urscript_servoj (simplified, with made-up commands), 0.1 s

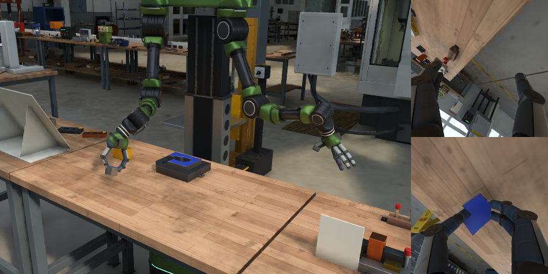R joints -26 17 78 132 68 73, 630 -60 966, 24 -7 -97, -78 59 -24, 31, tips 0 -23 144, 12 26 146, -12 24 146. L joints 70 22 80 -27 -95 -36, 246 825 1026, 19 62 -77, -83 -32 -46, 126, tips 0 75 145, 12 -74 147, -12 -74 147. Torso joints 783. Base. Camera 1803 992 1621, -84 -44 -32, -47 88 2
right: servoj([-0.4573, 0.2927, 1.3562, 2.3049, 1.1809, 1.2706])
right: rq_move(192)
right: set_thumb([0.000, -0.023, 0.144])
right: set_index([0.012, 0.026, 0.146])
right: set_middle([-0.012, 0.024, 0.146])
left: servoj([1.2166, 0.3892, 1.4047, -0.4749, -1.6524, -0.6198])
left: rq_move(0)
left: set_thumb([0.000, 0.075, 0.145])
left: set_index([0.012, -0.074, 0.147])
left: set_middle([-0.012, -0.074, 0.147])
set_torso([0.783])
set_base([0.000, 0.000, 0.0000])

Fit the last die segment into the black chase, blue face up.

right: servoj([-0.4908, 0.1580, 1.5037, 2.2089, 1.0098, 1.2881])
right: rq_move(221)
right: set_thumb([0.000, 0.003, 0.133])
right: set_index([0.012, 0.003, 0.139])
right: set_middle([-0.012, 0.002, 0.139])
left: servoj([1.2167, 0.3892, 1.4039, -0.4748, -1.6515, -0.6196])
set_base([0.000, 0.000, -0.0001])
